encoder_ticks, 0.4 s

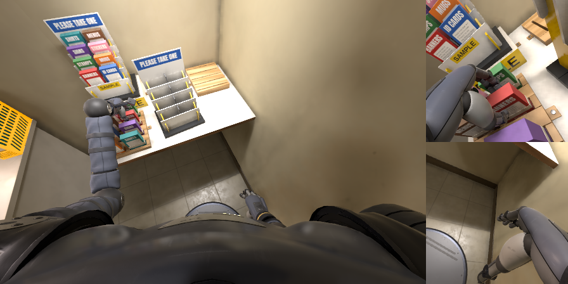R joints -58 12 -15 132 -12 -39 21, 174 -143 751, -6 11 -99, 100 8 -5, 96, tips 15 -12 123, 21 106 124, 4 106 125, -13 107 122, -28 104 102. L joints 16 19 11 99 7 -74 12, 583 413 900, 13 5 -99, -92 -36 -14, 38, tips 15 -20 124, 24 -73 125, 7 -73 125, -10 -41 66, -21 -40 59. Torso joints 741. Base. Camera 117 -1 1436, 50 -1 -87, -2 -100 0
1394,2187,1879,3551,1914,1599,2288,96,15,-12,123,21,106,124,4,106,125,-13,107,122,-28,104,102,2236,2260,2169,3174,2124,1205,2186,38,15,-20,124,24,-73,125,7,-73,125,-10,-41,66,-21,-40,59,741,0,0,2048

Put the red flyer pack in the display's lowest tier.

1394,2187,1879,3551,1914,1599,2288,96,15,-12,123,21,106,124,4,106,125,-13,107,122,-28,104,102,2235,2260,2169,3172,2123,1208,2186,27,15,-25,124,24,-67,125,7,-67,125,-10,-41,65,-21,-40,59,741,0,0,2048
